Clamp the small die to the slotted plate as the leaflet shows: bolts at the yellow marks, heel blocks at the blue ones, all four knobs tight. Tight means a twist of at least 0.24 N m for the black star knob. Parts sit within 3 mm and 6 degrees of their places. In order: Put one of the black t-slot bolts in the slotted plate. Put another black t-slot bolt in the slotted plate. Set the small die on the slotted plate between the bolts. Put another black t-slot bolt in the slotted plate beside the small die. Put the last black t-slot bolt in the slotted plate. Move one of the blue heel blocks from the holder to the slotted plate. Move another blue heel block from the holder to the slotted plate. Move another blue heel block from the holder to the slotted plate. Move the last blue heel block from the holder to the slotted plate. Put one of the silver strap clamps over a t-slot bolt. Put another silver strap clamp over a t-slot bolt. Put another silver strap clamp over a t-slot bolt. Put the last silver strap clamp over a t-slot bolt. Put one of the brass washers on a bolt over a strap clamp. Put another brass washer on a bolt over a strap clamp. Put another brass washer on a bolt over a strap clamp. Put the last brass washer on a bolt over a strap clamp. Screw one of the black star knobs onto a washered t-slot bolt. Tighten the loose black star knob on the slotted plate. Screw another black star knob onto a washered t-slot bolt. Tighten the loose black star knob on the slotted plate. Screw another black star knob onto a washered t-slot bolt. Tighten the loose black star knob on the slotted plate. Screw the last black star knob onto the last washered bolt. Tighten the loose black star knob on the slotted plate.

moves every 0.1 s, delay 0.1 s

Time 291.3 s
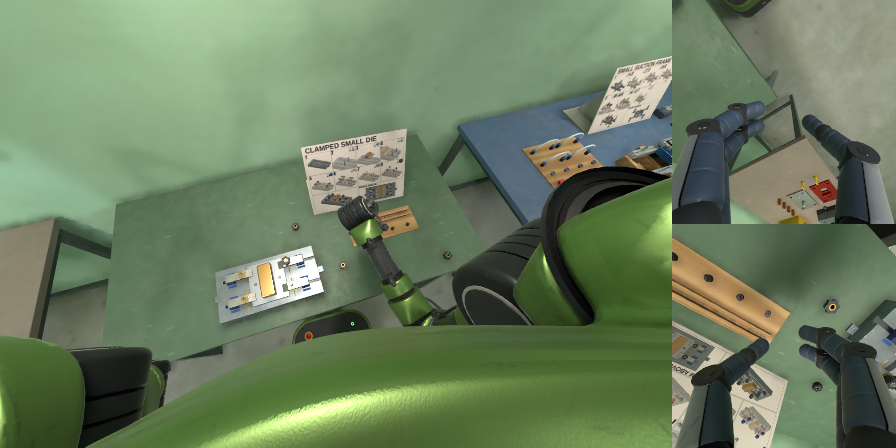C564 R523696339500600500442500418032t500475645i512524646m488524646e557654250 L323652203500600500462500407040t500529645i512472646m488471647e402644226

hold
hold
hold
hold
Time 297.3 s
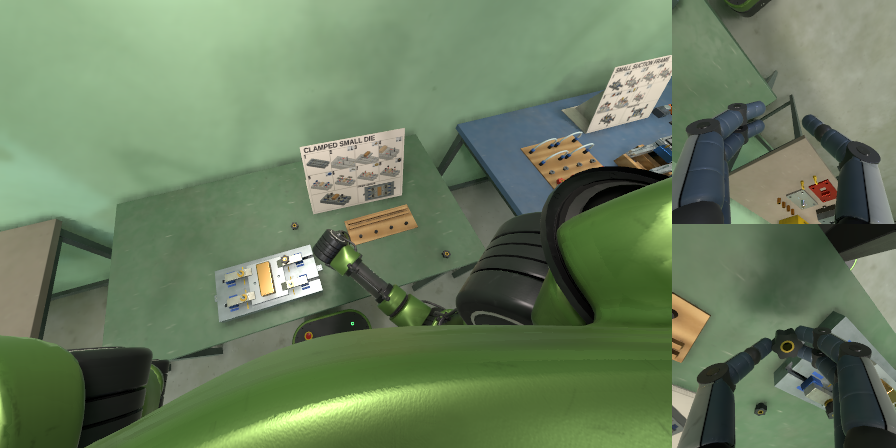C564 R497711316494599488459487410023t500480645i512520646m488519647e560654252 L322651204500600500462500407040t500529645i512472646m488471647e400644228

R431479469499451500500
R428488468499449500500
R427494467499449501500
R427498467500450501500
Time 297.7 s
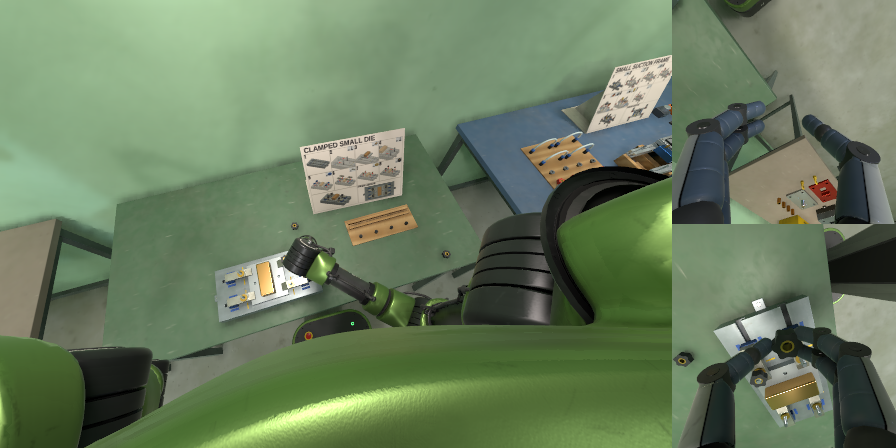C564 R474702306503599487514487402023t500480645i512520646m488519647e553655259 L322651204500600500462500407040t500529645i512472646m488471647e400644228

R427499467500453501500
R427499467500457501500
R427500467499462501500
R428501467499466501500
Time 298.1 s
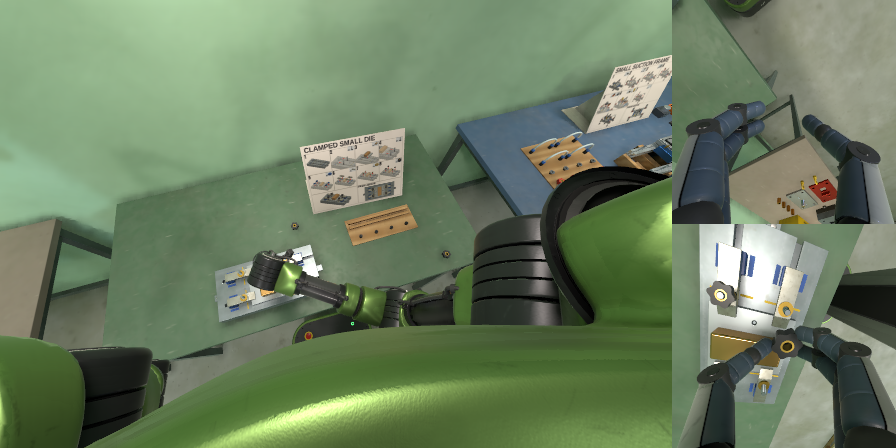C564 R449701295510599491566487426023t500480645i512520646m488519647e538654264 L322651204500600500462500407040t500529645i512472646m488471647e400644228

R430505468499471501500
R436510471499476501500
R452515478499483502500
R469518485500490502500
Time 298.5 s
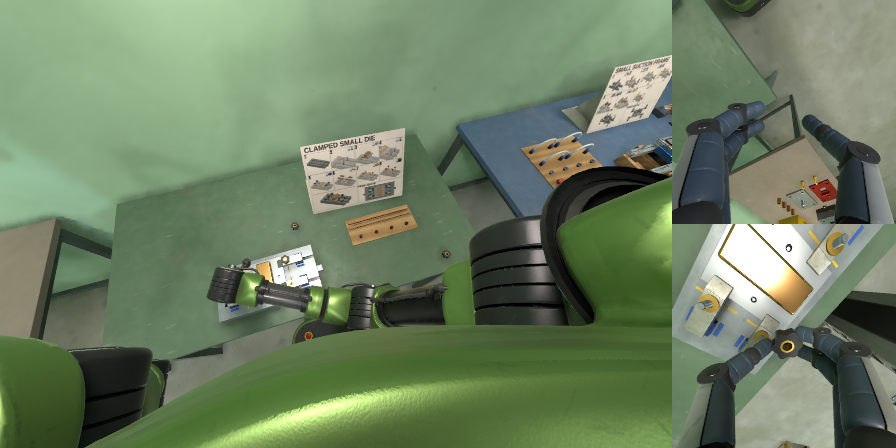C564 R424703284513599495588486456023t500480645i512520646m488519647e518649266 L322652204500600500462500407040t500529645i512472646m488471647e400644228

R486514493500495502500
hold
hold
R501500499
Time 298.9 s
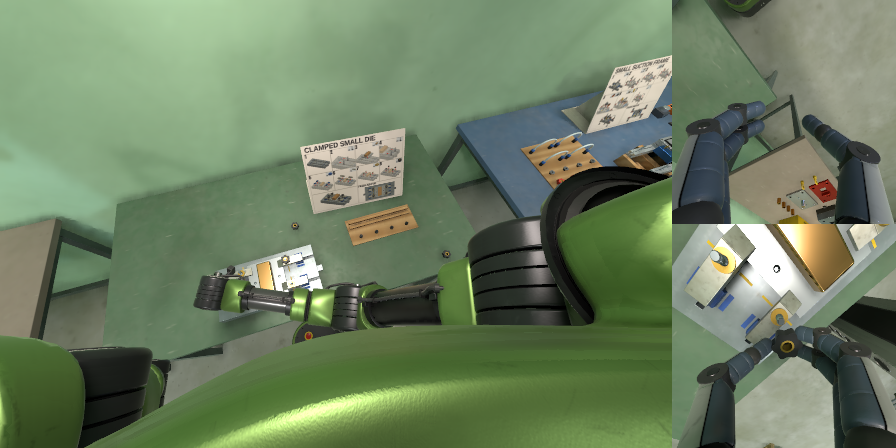C564 R416708281512599496593487464023t500480645i512520646m488519647e512646266 L323652204500600500462500407040t500529645i512472646m488471647e401644228

hold
R501500499
R502500502
R503501506
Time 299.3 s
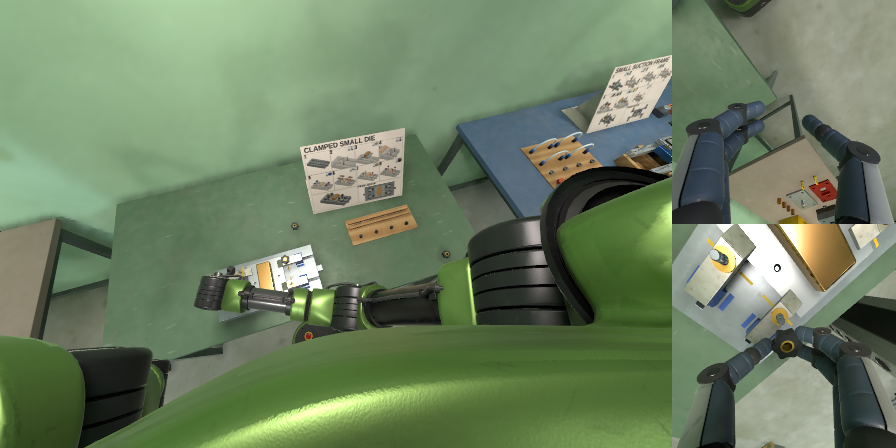C564 R416708281512599496593487464023t500480645i512520646m488519647e511646266 L323651204500600500462500407040t500529645i512472646m488471647e400644228

R504501509
R504502509
R504503507500500499500
R503504505
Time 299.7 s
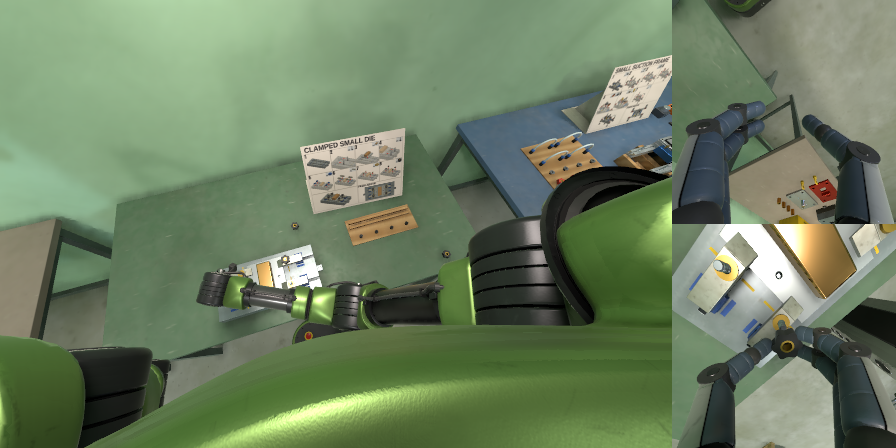C564 R417709283512599496593487464023t500480645i512520646m488519647e512646267 L323651204500600500462500407040t500529645i512472646m488471647e400644228

R502504503
R501504501
R501505499
R502506499
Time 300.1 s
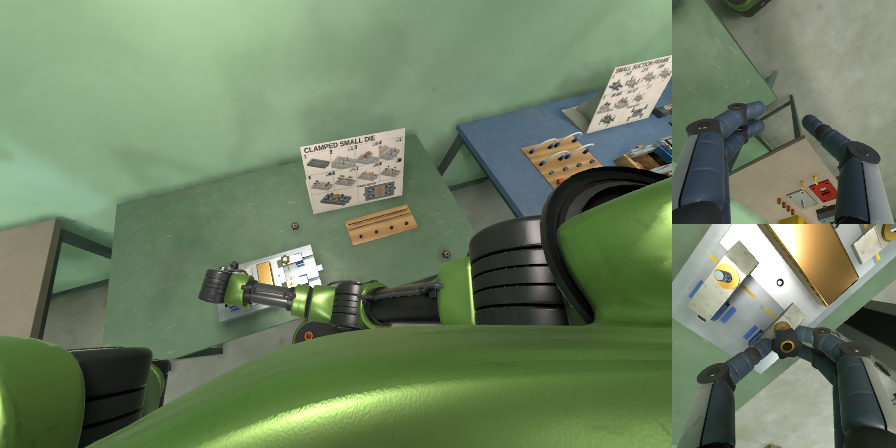C564 R417710285513599496592486464023t500480645i512520646m488519647e512646267 L323652204500600500462500407040t500529645i512472646m488471647e400644228

R502508499
R502509500
R502509500
R502509499
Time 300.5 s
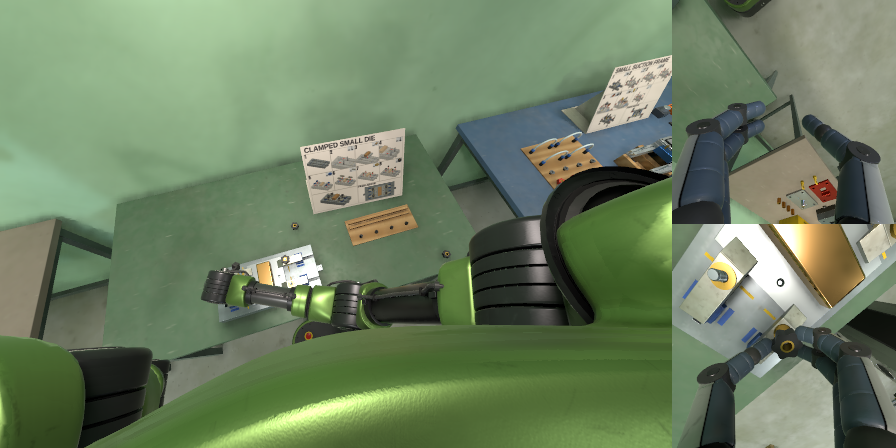C564 R417714285513599496592486464023t500480645i512520646m488519647e511646267 L323651204500600500462500407040t500529645i512472646m488471647e400644228

hold
hold
hold
R502500500500513500500
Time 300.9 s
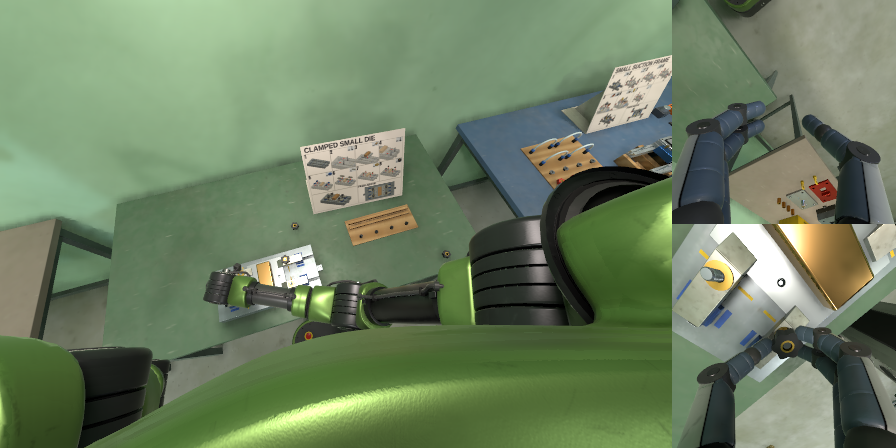C564 R417715285513599496592486464023t500480645i512520646m488519647e511646267 L323651204500600500462500407040t500529645i512472646m488471647e400644228

R502500501499527500500
R502500501499546500500
R503500501500558500500
R503500501501566500500
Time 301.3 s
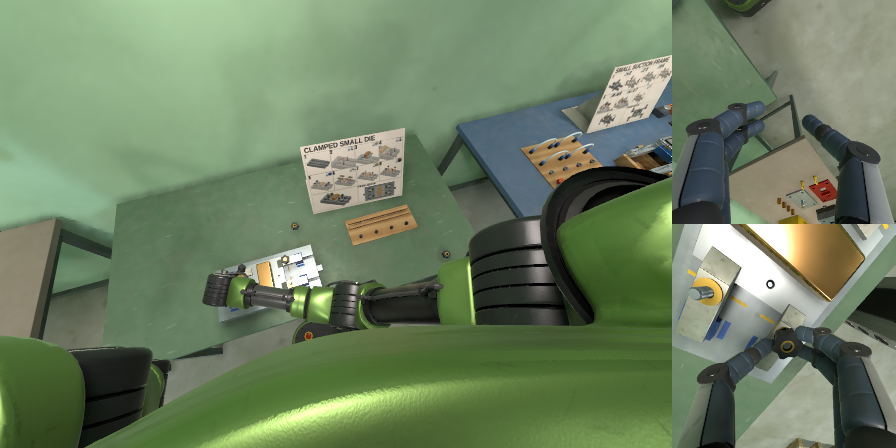C564 R417715285511599491579486441023t500480645i512520646m488519647e510645267 L322651204500600500462500407040t500529645i512472646m488471647e400644228

R504500501501569500500
R504500500501569500500
R504500499501569499500
R504500499500569499500
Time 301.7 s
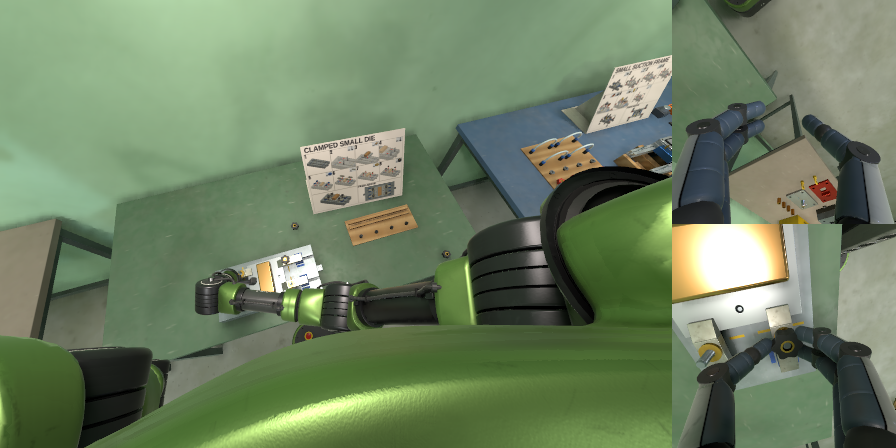C564 R418716285501599486511486402023t500480645i512520646m488519647e504643266 L323651204500600500462500407040t500529645i512472646m488471647e400644228

R504500498500570499500
R504500498500570499500
R504500497500569499500
R503500496499569499500
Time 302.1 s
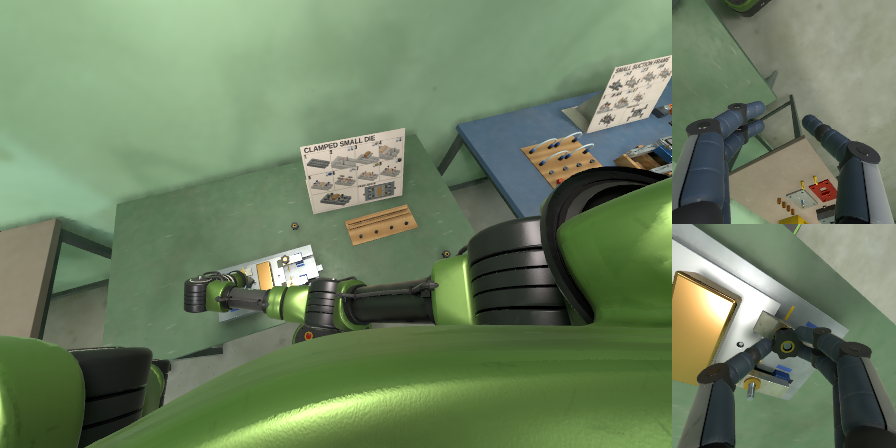C564 R418716285490599490433486427023t500480645i512520646m488519647e496637267 L323651204500600500462500407040t500529645i512472646m488471647e400644228

R503500496499569499500
R502500496498569499500
R502500496498569500500
R501500496499570500500
